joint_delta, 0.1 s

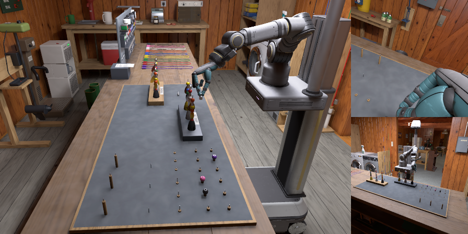R joints -88 53 -72 82 59 37 27, 507 404 197, 6 44 -90, 99 -13 0, 0, tips 13 33 104, 14 43 105, 6 36 57. Torso joints 582. Base. Camera 638 1229 535, -5 -88 -46, -100 5 0

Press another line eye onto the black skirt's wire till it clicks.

R540492495477491522498500t500505499i501495498m500501499 B500500500
